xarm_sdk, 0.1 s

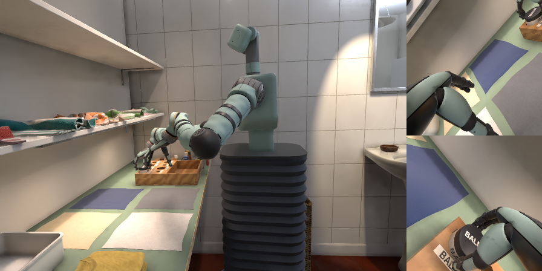R 602 -50 89, 0 0 -100, 98 21 0, 61, tips 13 2 105, 18 75 106, 3 76 106. L 398 232 183, 0 0 -100, -100 -10 0, 81, tips 13 10 103, 18 -89 104, 3 -90 105. Base. Camera 14 1196 438, 19 -97 -14, -98 -19 -4
right.set_servo_cartesian([601.6, -50.3, 88.7, -179.8, -0.1, 102.0])
right.set_gripper_position(638)
right.move_thumb(13.1, 2.5, 104.7)
right.move_index(17.7, 75.4, 105.6)
right.move_middle(3.3, 75.7, 105.6)
left.set_servo_cartesian([398.4, 232.2, 182.7, 179.9, 0.0, -84.3])
left.set_gripper_position(850)
left.move_thumb(12.8, 10.3, 103.3)
left.move_index(17.8, -89.0, 104.3)
left.move_middle(3.4, -89.5, 105.3)
base.move(0.0, 0.0, 0.0)

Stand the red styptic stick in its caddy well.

right.set_servo_cartesian([601.2, -50.7, 102.1, -179.8, -0.1, 102.0])
right.set_gripper_position(674)
right.move_thumb(13.1, 0.5, 104.6)
right.move_index(17.7, 76.9, 105.5)
right.move_middle(3.4, 77.5, 105.6)
left.set_servo_cartesian([398.4, 232.1, 182.8, 179.8, 0.1, -84.3])
